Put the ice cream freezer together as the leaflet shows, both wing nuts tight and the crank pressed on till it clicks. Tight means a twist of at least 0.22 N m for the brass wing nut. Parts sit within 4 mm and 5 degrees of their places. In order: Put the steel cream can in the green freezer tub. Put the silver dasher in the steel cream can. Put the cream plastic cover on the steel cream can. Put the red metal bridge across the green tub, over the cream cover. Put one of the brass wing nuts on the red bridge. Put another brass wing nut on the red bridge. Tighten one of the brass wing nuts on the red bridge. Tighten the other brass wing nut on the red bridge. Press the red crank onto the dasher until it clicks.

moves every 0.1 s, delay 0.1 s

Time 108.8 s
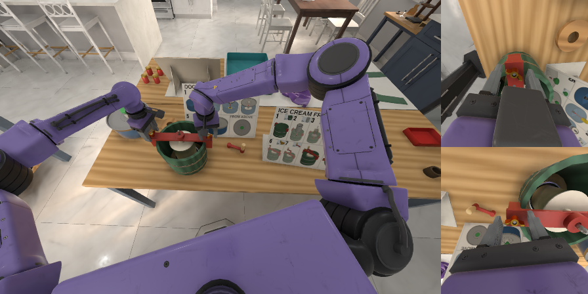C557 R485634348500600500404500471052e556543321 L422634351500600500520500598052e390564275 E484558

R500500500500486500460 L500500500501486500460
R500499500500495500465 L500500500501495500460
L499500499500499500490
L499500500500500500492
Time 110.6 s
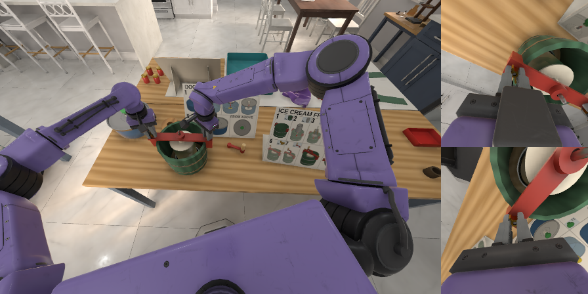C557 R484634348499600500437499578015e554541320 L422634350500600500599500517015e389571274 E484558

R503500499499571500500e495492496 L501500502500570500500e500514500
R503500498499571500500 L501500502500571500500
R504500498499567499500 L502500502500568499500e501513500
R504500497499550499500 L503500502500551499500
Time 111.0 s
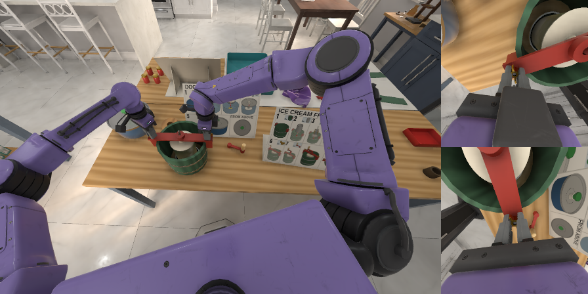C557 R485634349499600501521499598015e553539319 L422634350499600499576500435015e389576274 E484558

R503500496498531499537 L503500501501531499536
R503499496498515499500 L503500501501514500500
R503499497499502500500 L502500500500502500500
R501499499500477500500 L501499499500477500500e500498500
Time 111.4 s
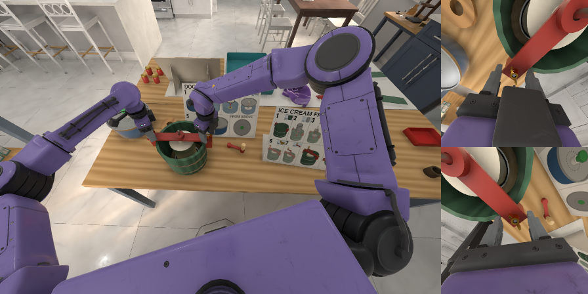C557 R485634348500600500556500583052e551537318 L422634351499600500546500411052e389577274 E484558

R499500499500452500500 L499500500500452500500
R498501500500435500500 L499500500501436500500e499490500
R500501500500431500500 L499500500501431500500
R501500500500430500500 L500500499501430500500e499490500
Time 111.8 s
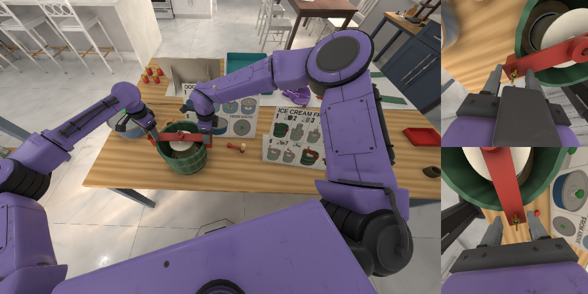C557 R485634348500600500500500600052e553539319 L422634351499600500587501451052e389575274 E484558

R501499500500430500500 L501499500500430500500
R501500500500430500500e502504502 L501499500500430500500e501489501
R500500500500430500500 L500499500500430500500
R500500500500430500500 L500500500501430500500e501487500
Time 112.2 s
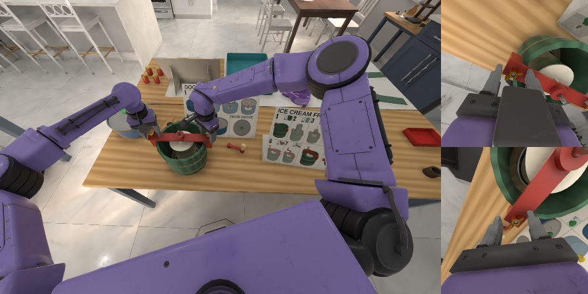C557 R485635348500600500423500564052e554541321 L422634351499600500593501537052e389571274 E484558

R500500500500430500500 L500500500501430500500e501488500
R500500500500430500500 L500500499501430500500
R500500500500433501500 L500499499500433500500e503487501
R500500500500450500500 L500499500500450500500
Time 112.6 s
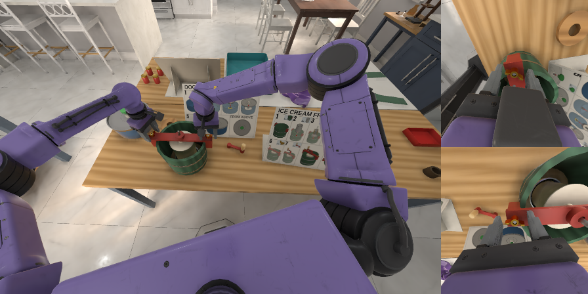C557 R485635348500600500402500480052e555543321 L422635351499600500530500595052e390566274 E484558

R500500500500470500460 L500500500500470500460
R500499500500486500460 L500500500500487500460
R500500499500495500460 L500500500500495500460
R498499499500498500482
